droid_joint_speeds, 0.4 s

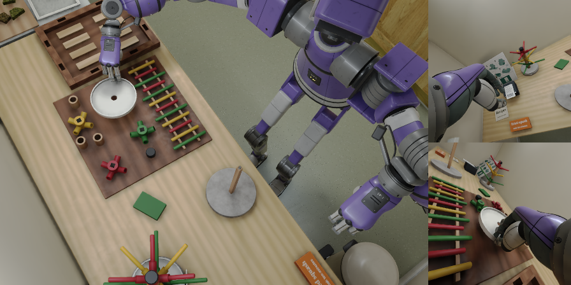R joints 35 68 -6 67 118 -66 -74, 476 -484 72, 21 19 -96, 71 65 28, 0, tips 15 41 123, 24 52 125, 7 53 125, -10 40 60. L joints 120 59 -40 101 79 -115 33, 450 318 449, 0 0 -100, -100 0 0, 14, tips 15 -32 124, 23 -61 125, 6 -61 125, -10 -40 66. Torso joints 458. Base. Camera 817 237 1266, -32 -25 -92, -72 69 6

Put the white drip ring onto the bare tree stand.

[-0.11, 0.14, 0.06, 0.75, 0.15, 0.11, 0.40, 1.00, 0.000, 0.000, 0.000, 0.000, 0.000, 0.002, 0.000, 0.000, 0.000, 0.000, 0.003, -0.005, 0.00, 0.00, 0.00, 0.00, 0.00, 0.00, 0.00, 0.86, 0.000, 0.000, 0.000, 0.000, 0.000, 0.000, 0.000, 0.000, 0.000, 0.000, 0.000, 0.000, 0.000, 0.000, 0.000, 0.000]
